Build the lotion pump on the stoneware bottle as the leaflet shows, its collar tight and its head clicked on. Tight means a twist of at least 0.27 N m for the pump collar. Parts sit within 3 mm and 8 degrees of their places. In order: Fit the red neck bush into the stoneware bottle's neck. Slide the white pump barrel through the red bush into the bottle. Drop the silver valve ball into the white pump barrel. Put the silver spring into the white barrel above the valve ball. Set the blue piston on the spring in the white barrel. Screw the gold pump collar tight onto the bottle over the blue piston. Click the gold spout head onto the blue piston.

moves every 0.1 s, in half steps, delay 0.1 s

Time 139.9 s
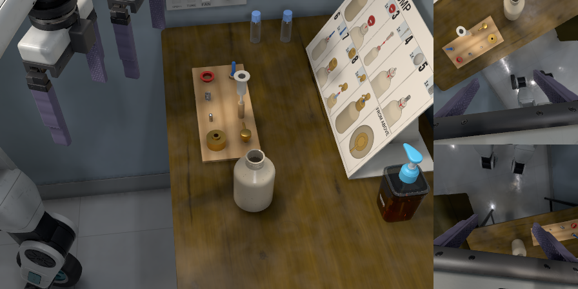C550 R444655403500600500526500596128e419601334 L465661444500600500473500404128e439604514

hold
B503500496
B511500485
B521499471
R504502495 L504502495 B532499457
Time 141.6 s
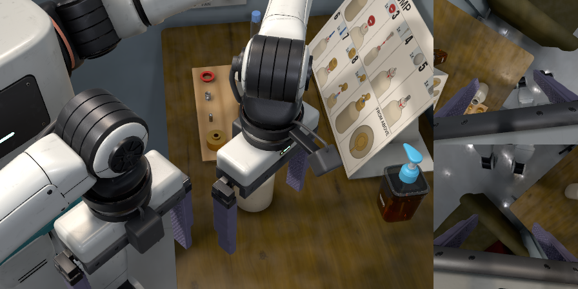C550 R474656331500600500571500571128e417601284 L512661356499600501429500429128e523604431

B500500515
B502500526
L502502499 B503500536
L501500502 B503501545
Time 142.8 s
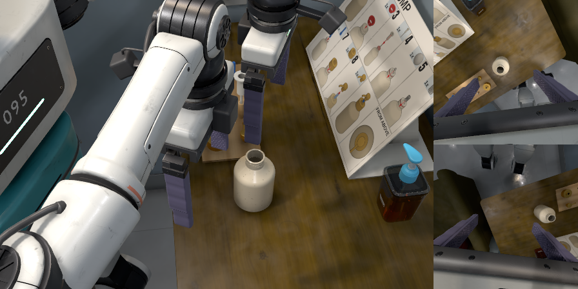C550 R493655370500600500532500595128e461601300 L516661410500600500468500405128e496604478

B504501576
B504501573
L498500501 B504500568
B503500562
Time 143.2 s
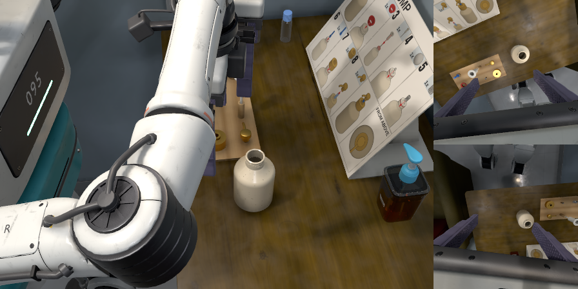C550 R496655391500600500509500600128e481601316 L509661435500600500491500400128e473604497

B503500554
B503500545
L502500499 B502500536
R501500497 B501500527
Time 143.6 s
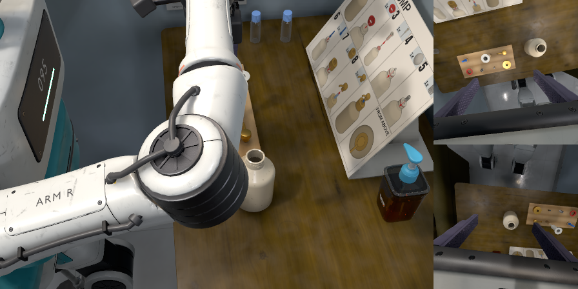C550 R495655405500600500494500600128e493601330 L501661451500600500506500400128e455604507

B501500516
R501500497 L501500497
R501500497
hold
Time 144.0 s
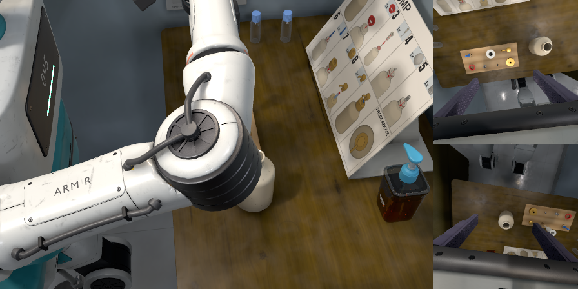C550 R494655408500600500489500599128e496601335 L499661455500600500510500401128e449604510

hold
hold
hold
R500502500501502502500 L501500502500500500460
R501510502508510507500 L498506510500500500460
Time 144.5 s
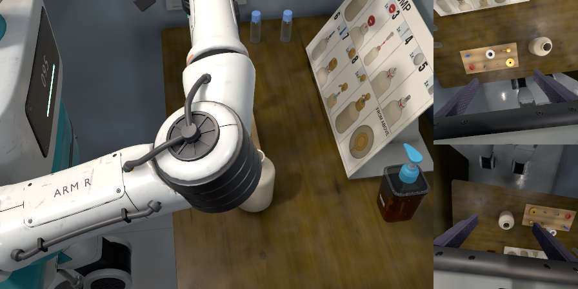C550 R494655408500600500490500599128e496601334 L499661455500600500510500401128e449604509

R504520503518522513500 L496514522500500500460
R506530504525532519500 L491528543500500500460
R506536504530540523500 L486542561500500500460
R507536505533542526500 L486554573500500500464
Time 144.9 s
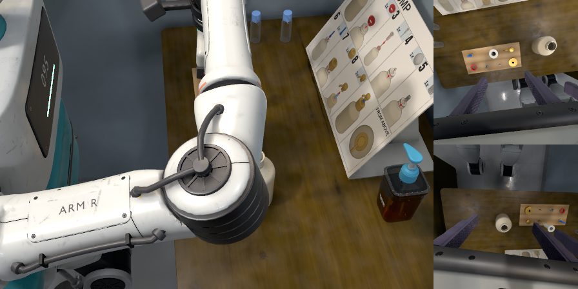C550 R495659409492599512505488599128e498607327 L498664460500600500510500401088e445607512

R510536506533542526500 L486562577
R512534505533542526500 L487568574
R512534505533542526500 L487572572
R513534504533542526500 L486576565
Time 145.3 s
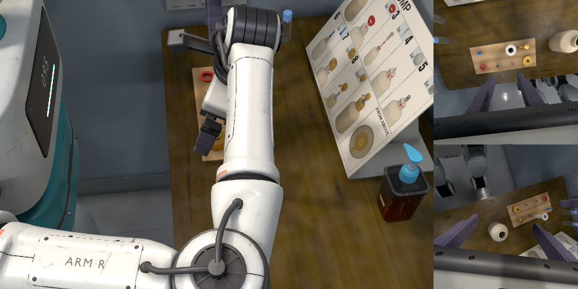C550 R497667410483590541540469586128e499621309 L495678476500600499510499401052e433616519

R515534503533542526500 L488580560
R515532503533544526500 L490586555
R515530503533544526500 L492590549
R517530502533542526500e456556441 L492592545e483512502
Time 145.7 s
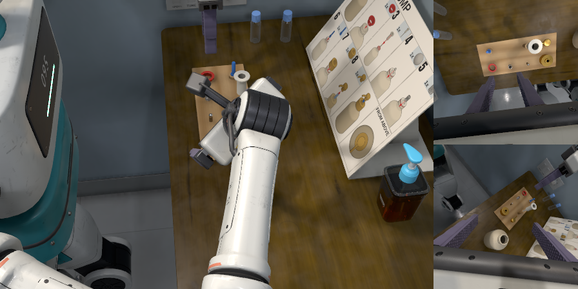C550 R500675411485572567571461558128e493636293 L492695489499600499510499401052e425622522

R519532502533542526500e455550447 L492590540
R521532501533542526500 L493584535
R520530499534542523500 L495578530
R521530498534544523500 L498556517
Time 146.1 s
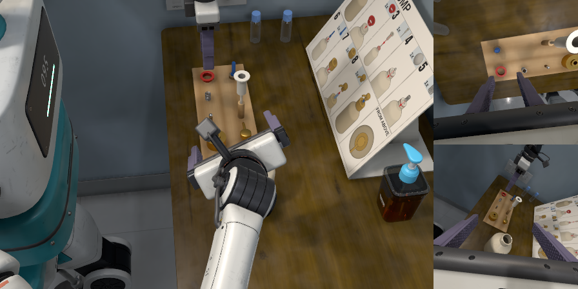C550 R504681411498551586592467522128e483648281 L490715498499600500510500401052e423625522

R523532497533542526500 L499534507
R521530496532540524500 L500516500
R521526496530538523500
R516522496526534520500
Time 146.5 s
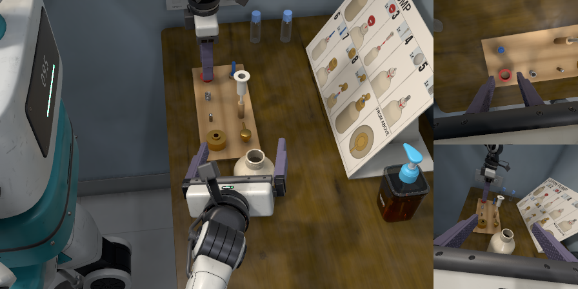C550 R509688411519530594597483485128e472660276 L490724501499600500510500401052e424627522

R518522495522530516500
R512518494514520511500
hold
R502502499
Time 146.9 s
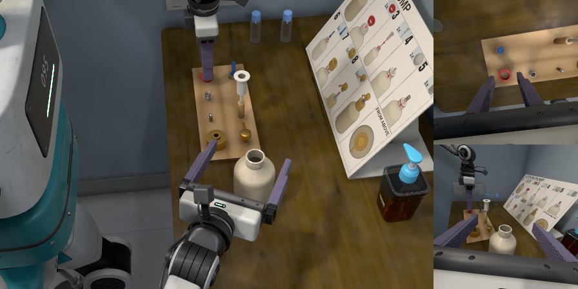C550 R512693410536518592593500464128e456679280 L490724501500600500510500401052e424627522

hold
R500500500500500500478
R503510505 L500504500
R504524512 L501510502
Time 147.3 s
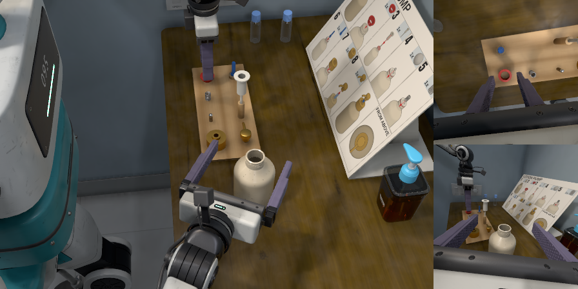C550 R512693410536517592593500463126e455680280 L490724501500600500510500401052e424627522

R508544520 L499514503
R512562528 L499514503
R511572530 L499516503
R511572530 L500516500
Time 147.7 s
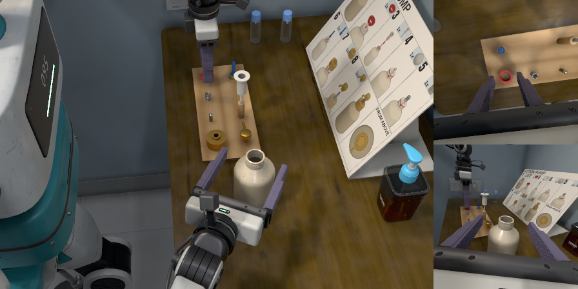C550 R514704415536517592593500463106e458681284 L490727501500600500510500401052e425628522

R511560526 L500514500
R510544520 L500512500
R505526511 L500510500
hold
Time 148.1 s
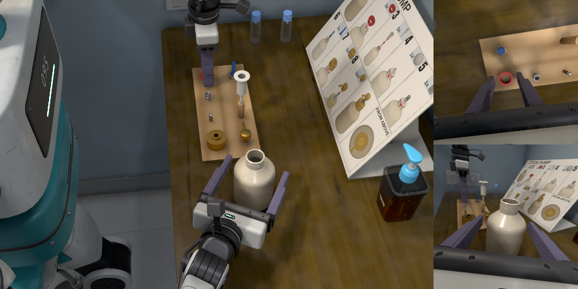C550 R516716420536517592593500463106e463682291 L490730501500600500510500401052e426628521

L500500500
R500498500500500500467 L500498500500500500478
R500500500
L500500500
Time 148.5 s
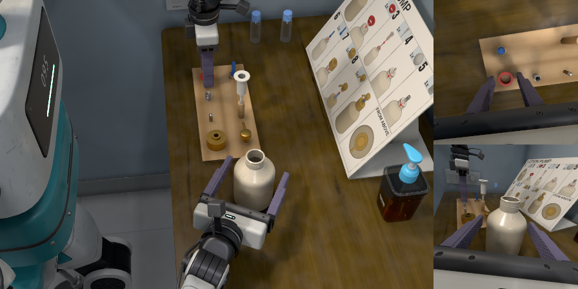C550 R516716420536517592593500463106e463683292 L490730501500600500510500401052e426629521

hold
hold
hold
hold
R500500500500500500493
R500500500500500500504
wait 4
L500488500
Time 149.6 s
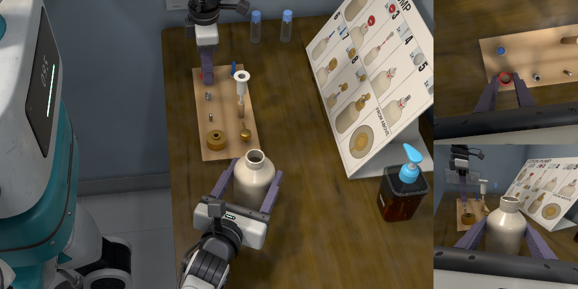C550 R517716420536517592593500463079e464682292 L490730501500600500510500401034e426629521

L502472499
L502446495
L502424490
L503408487
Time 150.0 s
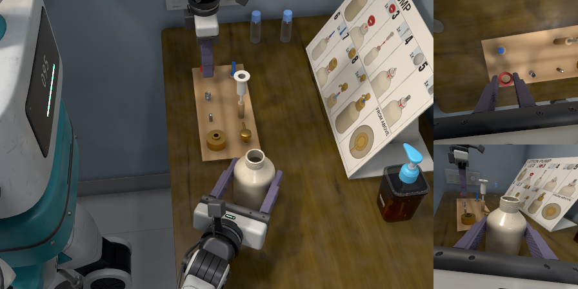C550 R517716420536517592593500463079e464682292 L490722500500600500510500401034e424627522

L504404482
L510410463e510480497
L516424440e529476494
L524444420e551476490
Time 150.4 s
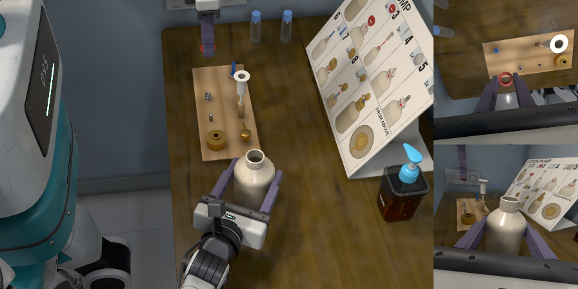C550 R517716420536517592593500463079e464682292 L492701494500600500511500401034e422624522

L526462410
L527476403
L528488400
L528496398
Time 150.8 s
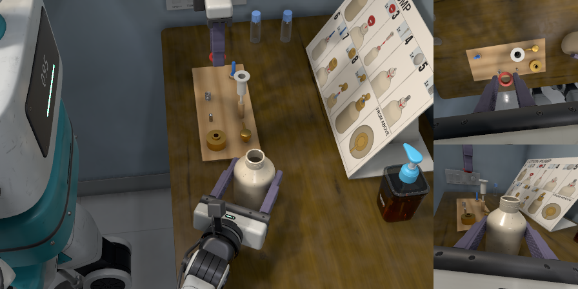C550 R517716420536517592593500463079e464682292 L497694474499600500510501401034e435619519

L528498398e578482460
L529500399e577482454
L529502399e576490447
L529502399e576492438
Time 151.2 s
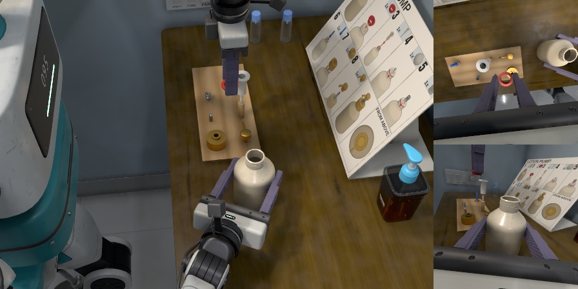C550 R517716420536517592593500463079e464682292 L504694452499600500511501401034e453616509

L529500399
L529502399
L528504400
L527504408
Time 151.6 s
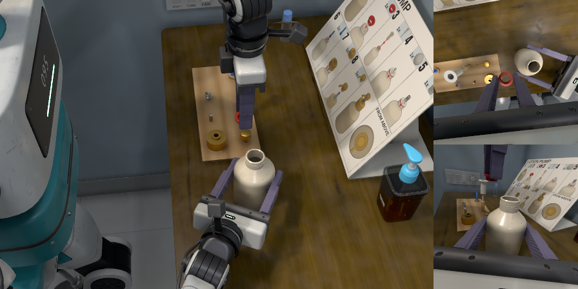C550 R517716420536517592593500463079e464683292 L510694430499600500511500401034e470615495

L523506418
L515512445
L508514471
hold
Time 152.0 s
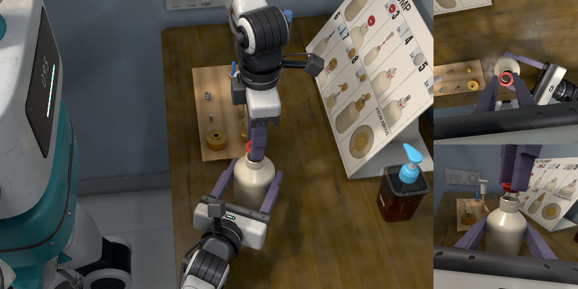C550 R516716420536517592593500463079e464682292 L514696415499600500510500401034e479616480

L502502499
hold
hold
L498504501
L496506502
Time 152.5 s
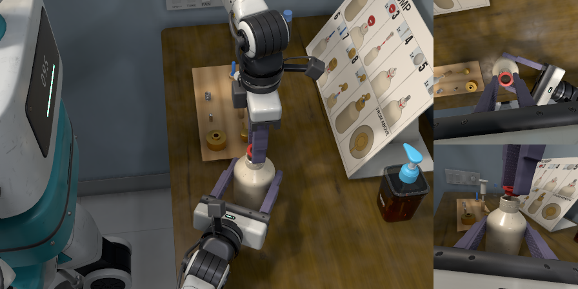C550 R516716420536517592593500463079e464682292 L514697414500600500510500401034e480617480

L498510501
L500510500
L500510500
L500508500500500500512
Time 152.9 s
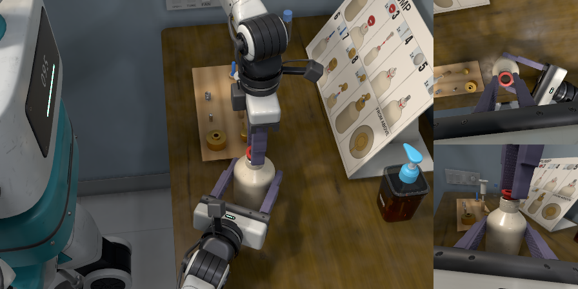C550 R516716420536517592593500463079e464682292 L514698414500600500510500401034e480618480

L500506500
hold
hold
hold
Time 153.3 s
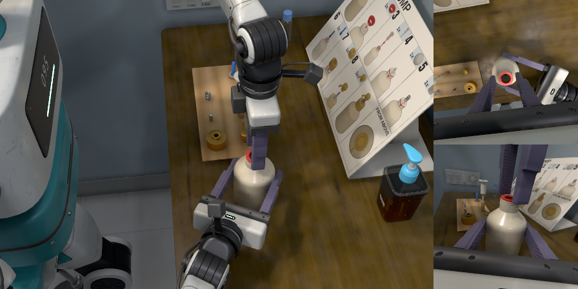C550 R516716420536517592593500463079e464682292 L514700414500600500510500401046e480618480

hold
L500490504500500500506
L498480514
L497476542e479478533
L494480571e467484553
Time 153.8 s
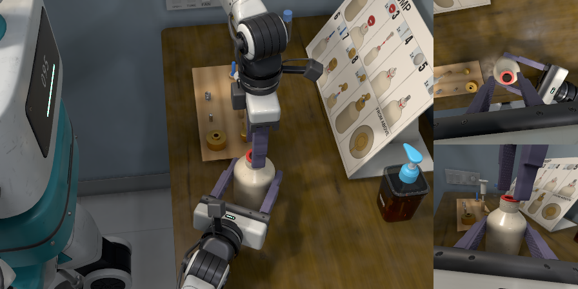C550 R516716420536517592593500463079e464682292 L514698416500600500510500401052e479617481

L493482591e454492568
L492482598
L490484604
L490486604
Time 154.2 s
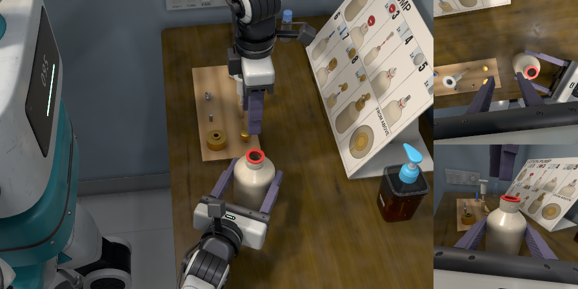C550 R516716420536517592593500463079e464682292 L513693434500600499510499401052e470615495

L492490603502500499500
L492496603
L491506597
L494514584e455506530
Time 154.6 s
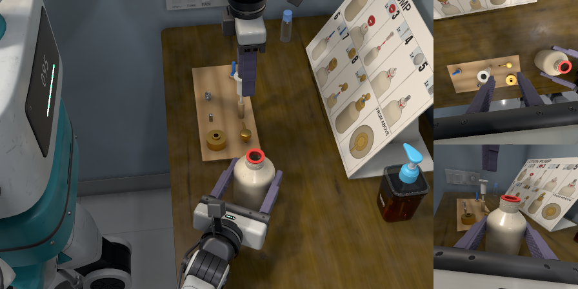C550 R516716420536517592593500463079e464682292 L511691457500600500510500401052e456616508

L496520554
L498520523
L499514507
hold
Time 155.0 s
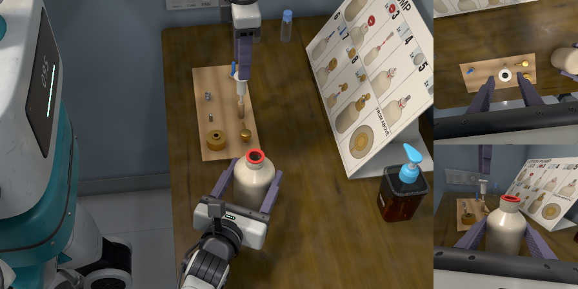C550 R516716420536517592593500463079e464683292 L510695469500600500510500401052e449618512

hold
hold
L500506500
L499514498
L499520498
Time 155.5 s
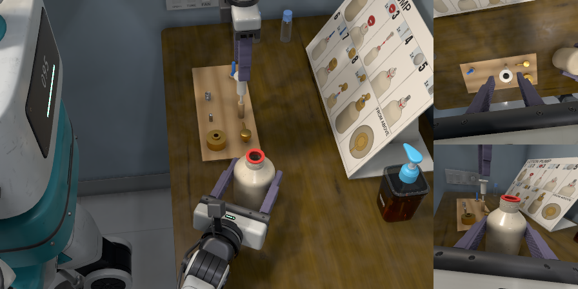C550 R516716420536517592593500463079e464683292 L510696469500600500510500401052e449618512

L501520497
L502518499
L500514500
L500508500
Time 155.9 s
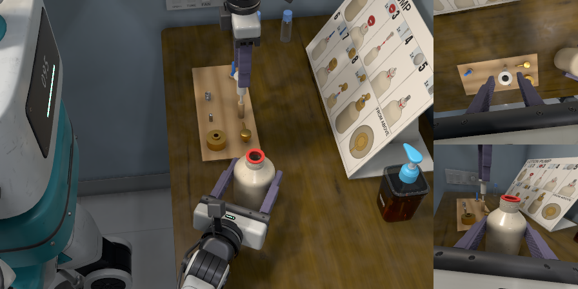C550 R516716420536517592593500463079e464683292 L510700469500600500510500401052e450620512

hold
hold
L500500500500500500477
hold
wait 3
